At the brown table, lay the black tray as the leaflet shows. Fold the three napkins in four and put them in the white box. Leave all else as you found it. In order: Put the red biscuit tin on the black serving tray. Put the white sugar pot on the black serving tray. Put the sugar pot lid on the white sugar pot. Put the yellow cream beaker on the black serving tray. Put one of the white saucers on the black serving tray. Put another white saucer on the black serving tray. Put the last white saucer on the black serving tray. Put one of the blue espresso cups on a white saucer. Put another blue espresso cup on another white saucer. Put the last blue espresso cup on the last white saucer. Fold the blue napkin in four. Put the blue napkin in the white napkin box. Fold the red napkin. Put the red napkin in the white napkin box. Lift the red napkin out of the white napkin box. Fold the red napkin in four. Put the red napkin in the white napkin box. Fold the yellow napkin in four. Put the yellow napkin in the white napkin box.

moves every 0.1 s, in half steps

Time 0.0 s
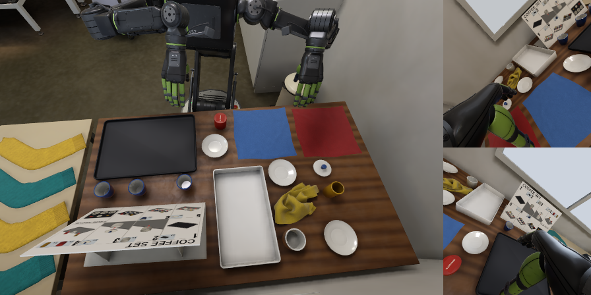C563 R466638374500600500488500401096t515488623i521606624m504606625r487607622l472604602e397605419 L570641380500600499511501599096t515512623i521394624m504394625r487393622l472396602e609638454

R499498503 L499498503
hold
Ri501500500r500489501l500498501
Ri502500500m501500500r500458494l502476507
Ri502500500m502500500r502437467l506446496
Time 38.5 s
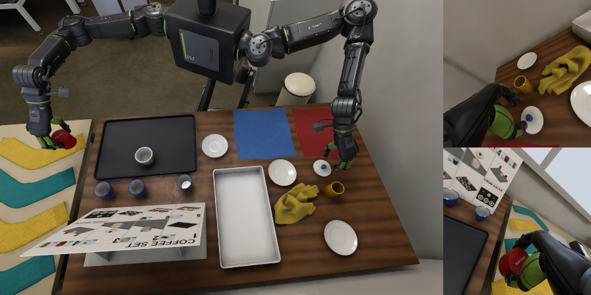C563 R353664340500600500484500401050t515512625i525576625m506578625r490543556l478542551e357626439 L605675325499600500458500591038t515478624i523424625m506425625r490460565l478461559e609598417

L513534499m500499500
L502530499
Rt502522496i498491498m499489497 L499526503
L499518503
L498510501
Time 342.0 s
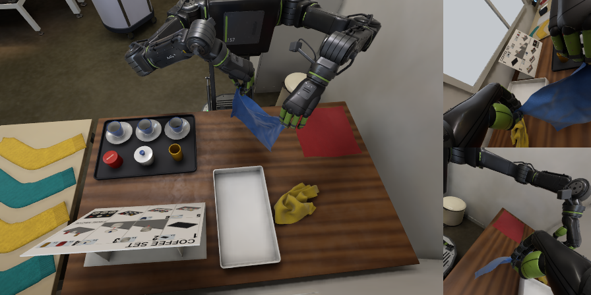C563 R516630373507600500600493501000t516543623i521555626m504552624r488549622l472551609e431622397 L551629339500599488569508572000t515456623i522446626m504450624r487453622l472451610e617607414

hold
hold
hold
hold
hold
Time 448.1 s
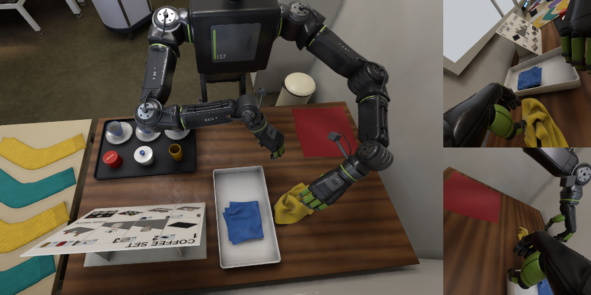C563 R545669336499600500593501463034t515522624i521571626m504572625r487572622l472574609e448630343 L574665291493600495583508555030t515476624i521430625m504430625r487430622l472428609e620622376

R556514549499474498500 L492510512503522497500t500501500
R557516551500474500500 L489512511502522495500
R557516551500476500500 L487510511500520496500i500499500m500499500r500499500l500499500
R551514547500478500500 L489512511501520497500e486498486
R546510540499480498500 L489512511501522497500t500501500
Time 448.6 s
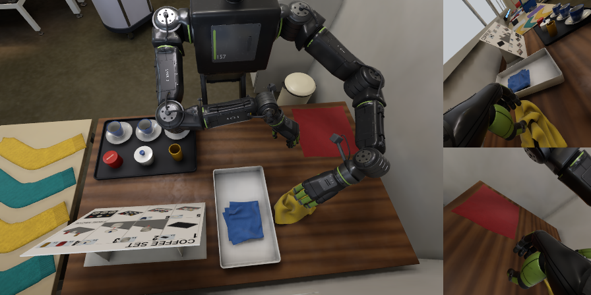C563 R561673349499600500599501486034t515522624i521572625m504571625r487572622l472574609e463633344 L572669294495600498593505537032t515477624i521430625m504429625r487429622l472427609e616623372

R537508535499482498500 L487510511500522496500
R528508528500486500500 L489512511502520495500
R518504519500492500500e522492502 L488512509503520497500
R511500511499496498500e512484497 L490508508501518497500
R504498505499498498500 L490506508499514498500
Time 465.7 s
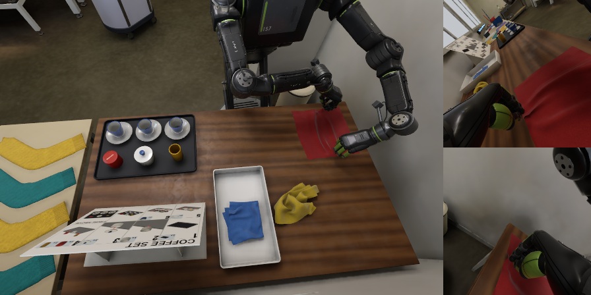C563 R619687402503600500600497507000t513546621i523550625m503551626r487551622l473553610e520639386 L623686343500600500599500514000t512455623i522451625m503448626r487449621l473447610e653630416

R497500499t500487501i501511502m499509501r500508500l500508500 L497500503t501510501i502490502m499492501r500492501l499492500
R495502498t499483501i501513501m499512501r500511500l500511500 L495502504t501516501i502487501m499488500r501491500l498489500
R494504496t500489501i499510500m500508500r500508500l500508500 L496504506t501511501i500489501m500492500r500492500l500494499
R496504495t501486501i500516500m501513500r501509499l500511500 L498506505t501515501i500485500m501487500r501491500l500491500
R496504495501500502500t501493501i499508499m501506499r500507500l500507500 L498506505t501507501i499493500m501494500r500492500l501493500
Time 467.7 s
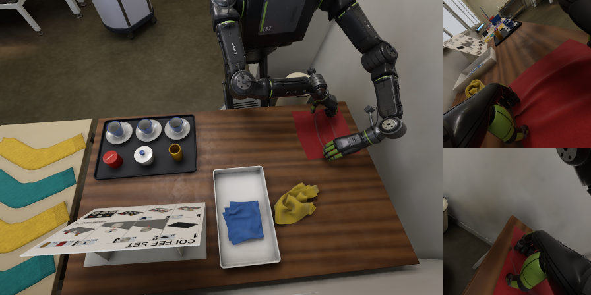C563 R618697399502600501600498507051t515514624i521580625m504580625r487579622l472582609e519643388 L622695345500600500599500514050t515486624i521421625m504421625r488420622l472418609e653635417

R499506503 L499506503
R499504503 L499504503
R498504501 L499504503
Lm499499500
Rt501501501
hold
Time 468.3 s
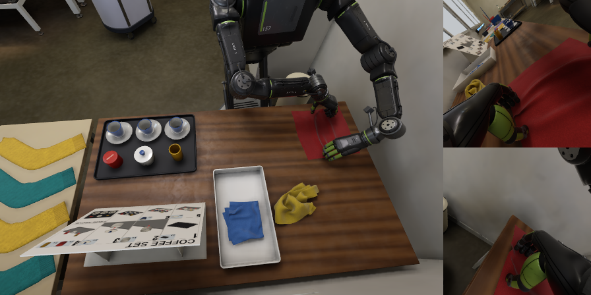C563 R619697399502600500600498507051t514513624i521580625m504580625r487579622l472582609e519644388 L623696344499600500599501514050t515486624i521421625m504421625r488420622l472418609e652635417

Rt501502501
Rt501509500i500492500m500492500r500492500l500490500 Lt500492501i500508501m500507501r500508500l501508500
Rt501512500i500488500m500489501r500488500l500486500 Lt500488500i500511500m500511500r500512500l501511500
Rt501512500i500488500m500488501r500488500l500487500 Lt500488500i500512500m500512500r500512500l500511500
Rt500513500i500494500m500489500r500494500l500495500 Lt500488500i500508500m500511500l500510500
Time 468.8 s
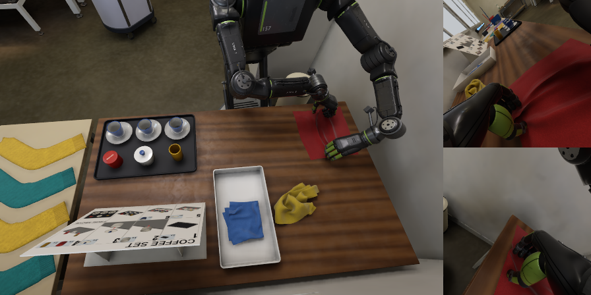C563 R619697399501600500600499507031t515522625i521567626m504568626r487567622l472568609e519644388 L623696344500600500599500514029t515477625i521432625m504432625r488433622l472430609e652635417

Rt500508500i500494500m500494500r500494500l500496500 Lm500505500r500505500l500505500
R496506501t500507499m500496499 Lt500495500i500504500m500504500r500504500l500504500
Rt501509498i500495499m500497499r500493500l500493500 Lt500497499m500501500r500507500l500506500
Rt502519494i500491497m501494498r500494500l501494500 Lt501485496i500508498m500505499r500507500l500507500
Rt503524492i499489496m501493498 Lt502476492i499512496m501507498
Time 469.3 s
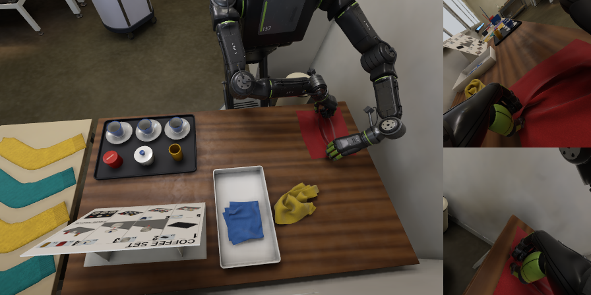C563 R619697399502600501600498507004t515539622i521558624m504559624r487559622l472560609e519644388 L623696344500600500599500514008t515464623i521441624m504440624r488442622l472440610e652635417

Rt502516494r500497500l500498500
Rt501505499i500497500m500498500l500498500 Lt501493498i500505499r500502500l500502500
Rt501501500i500499500m500499500r500498500l500498500 Lt501500500i500502500m500500501r500502500l500502500
Rt500498501r500498500l500498500 Lt500502501i500501500r500502500l500502500
Rt500497501i500500501m500499500r500498500l500498500 Lt500504502i500500501r500502500l500502500
Rt500497502 Lt500504502
Rt500497502i501501501m500500501 Lr500502500l500502500
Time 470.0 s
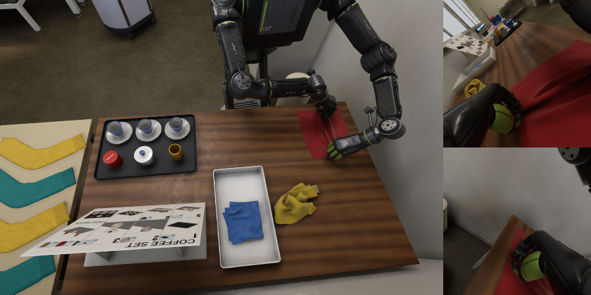C563 R619697399502600501600498507001t516540622i520556624m504557624r487555622l472557609e519644388 L622696344499600500599501514001t516460622i521444624m505444624r488445622l472443610e652635417

Rt500497501r500499500l500499500 L499502503
Rm500499501r500498500l500498500 Lt500502501r500502500l500502500
hold
Li500498501m499500501
Rt500498501
Lt499503501
R496504500499500498500t500497501 L499504503i500499501r500501500l500501500
R496504500500500496500t500501500i500499500 Lt500498500i500501500m500501500
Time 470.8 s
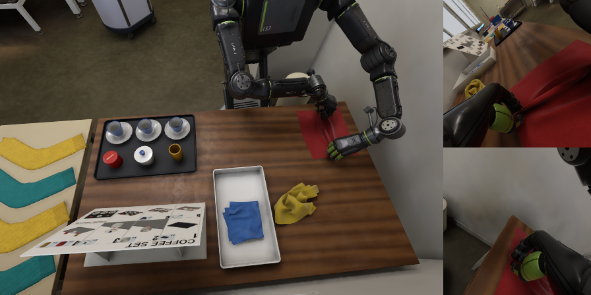C563 R619697399503600500600497507003t516538623i521557625m505555625r487552622l472554609e519644388 L622696344499600500599501514003t515462624i521445625m504444625r488449622l472447610e652635417

Rt500507498i499496499m500498499r500499500 Lt501492497i500504498m501503499
Rt501514495i499492497m500496498l500499500 Lt501484494i500508497m501505498r500501500
Rt502515494i499492497m500495498 Lt502484493i500508497m500505498l501501500
hold
Ri500492497 Li499508497m500503499
hold
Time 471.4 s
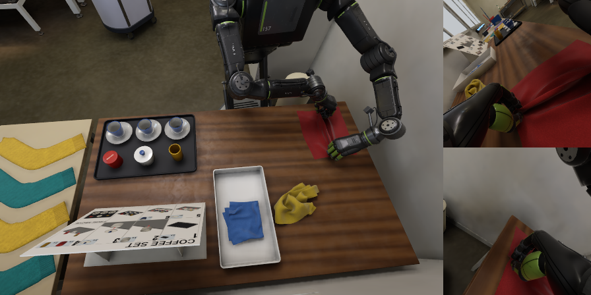C563 R619697399504600501600496507000t515541622i520555624m504554624r487552622l472553609e518645388 L622696344499600500599501514000t515458622i521446624m504447624r488450622l473448610e652635417

Rr500499500
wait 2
Rl500499500
R498500501 L499500503
R498498501 L499498503
R499494503 L499494503i499509497
R499490503498500501500i499491497 L499490503
R498484501 L497484503m500503499
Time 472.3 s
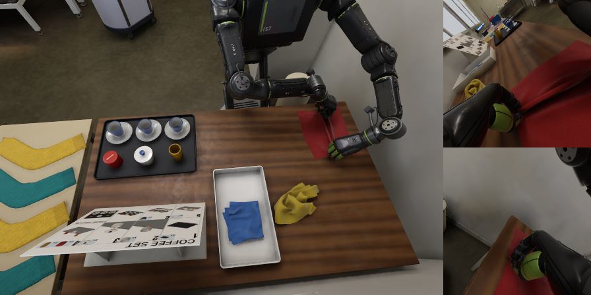C563 R619697399504600500600496507000t516542622i521555625m504553624r487551622l472552609e518644388 L623695344500600500599500514000t515458622i521446625m504448624r488450622l473448610e652635417

R497482503501500502500t501514495 L497480503r500501500
R497482503m500497499 L499480503t502485494l500501500e506486498
R498480501499500503500e506482493 L498478501
R498476501t501514494i500490496r500499500l500499500 L496476501
R499474503t501515494m500496498 L497474503
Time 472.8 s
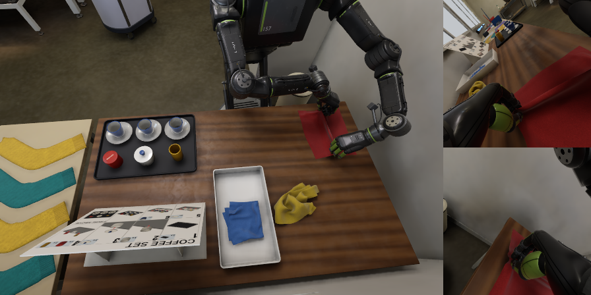C563 R618692398502600500600498507000t516542623i521556625m504552624r487550622l472552609e519641387 L622690345500600500599500514000t515458623i520446625m504448624r488451622l473449610e654632417

R499472503 L499472503i500510496
R499468503 L498466501
R496468501 L498466501
R496466501501500502500 L499466503
R498464501 L497464503
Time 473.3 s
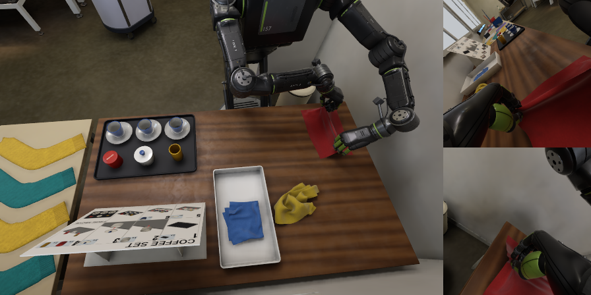C563 R618684398501600500600499507000t516542623i522556625m504552624r487550622l472551609e519637385 L623682345500600500599500514000t515458623i522446625m504448624r488451622l473449610e656629418

R499464503 L496464501
R497464503 L498464501
R497466503 L498464501
R498466501 L498464501
R499464503 L499464503
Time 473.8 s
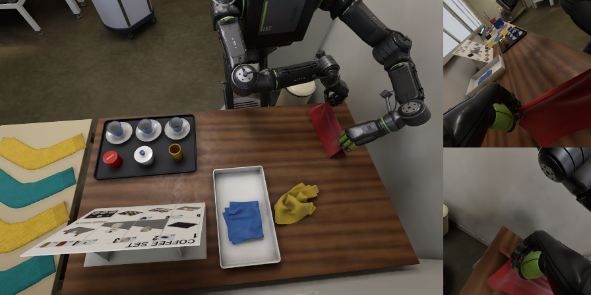C563 R618676399501600500600499507000t516542623i522556625m504552624r487550622l472551609e520632383 L623674344500600500599500514000t515458623i522446625m504448624r488451622l473449610e658625418

R499464503 L497466503
R497468503499500503500 L496468501
R496472501 L498470501
R498476501 L498474501
R498480501 L496480501
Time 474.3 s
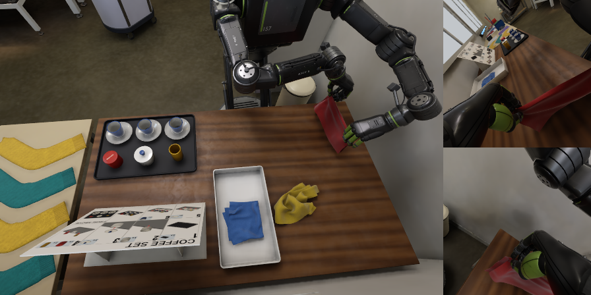C563 R619667399500600500600500507000t516542623i522556625m504552624r487550622l472551609e521628382 L623665345499600500599501514000t515458623i522446625m504448624r488451622l473449610e658622417

R499486503 L496486501
R497490503e501490497 L499490503
Le500494500
hold
hold
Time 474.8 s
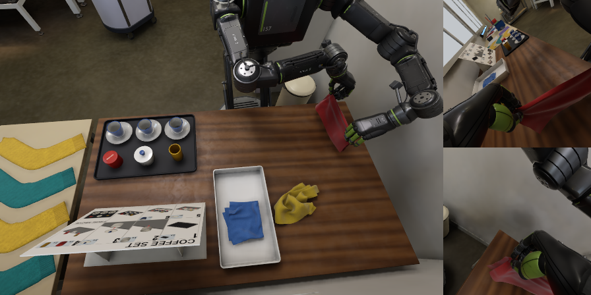C563 R619665399500600500600500507000t516542623i522556625m504552624r487550622l472551609e521626382 L623663345499600500599501514000t515458623i522446625m504448624r488451622l473449610e659620417

hold
hold
hold
hold
hold
